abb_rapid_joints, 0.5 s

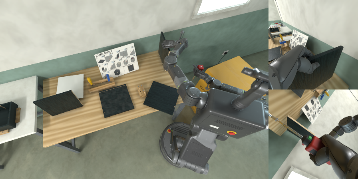R joints 54 14 -85 102 -31 -30 -5, 470 187 1034, 95 32 0, -32 95 0, 0, tips 16 35 120, 21 53 123, 5 43 119, -12 48 120, -29 95 107. L joints 81 40 -85 55 24 -89 139, 656 530 1044, 52 36 -77, 35 -92 -19, 6, tips 23 -34 124, 20 -57 125, 4 -53 124, -12 -50 121, -27 -51 109. Torso joints 358. Base. Camera -493 408 2033, 47 19 -86, 35 -93 -2
T_ROB_R: MoveAbsJ [54.3,13.5,-85.4,102.0,-31.3,-30.4,-4.9], vmax, fine, tool0;
T_ROB_R: g_MoveTo 0.0;
T_ROB_R: Set_thumb [15.5,34.5,120.0];
T_ROB_R: Set_index [20.6,52.5,123.1];
T_ROB_R: Set_middle [5.0,43.5,119.4];
T_ROB_R: Set_ring [-12.3,48.2,120.3];
T_ROB_R: Set_little [-28.7,94.7,107.2];
T_ROB_L: MoveAbsJ [81.1,39.6,-84.5,55.0,24.2,-88.7,139.1], vmax, fine, tool0;
T_ROB_L: g_MoveTo 6.1;
T_ROB_L: Set_thumb [23.2,-33.7,123.9];
T_ROB_L: Set_index [19.6,-56.6,125.1];
T_ROB_L: Set_middle [3.7,-53.2,124.2];
T_ROB_L: Set_ring [-12.0,-49.9,120.6];
T_ROB_L: Set_little [-27.2,-50.6,108.6];
Set_torso [357.7];
Set_base [0.0,0.0,0.0];

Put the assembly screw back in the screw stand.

T_ROB_R: MoveAbsJ [54.6,13.3,-85.4,101.2,-30.7,-30.0,-4.7], vmax, fine, tool0;
T_ROB_R: Set_thumb [18.5,66.8,105.8];
T_ROB_R: Set_index [19.6,28.9,111.6];
T_ROB_R: Set_middle [5.0,43.3,119.3];
T_ROB_R: Set_ring [-11.7,45.8,119.0];
T_ROB_R: Set_little [-29.2,96.5,106.2];
T_ROB_L: MoveAbsJ [81.1,39.0,-84.5,53.7,24.2,-88.1,138.7], vmax, fine, tool0;
T_ROB_L: g_MoveTo 0.0;
T_ROB_L: Set_thumb [19.3,-77.8,97.9];
T_ROB_L: Set_index [19.5,-29.6,110.2];
T_ROB_L: Set_middle [4.9,-41.5,117.7];
T_ROB_L: Set_ring [-11.6,-47.0,119.2];
T_ROB_L: Set_little [-27.1,-50.5,108.5];
Set_base [-2.0,-0.5,-0.1];
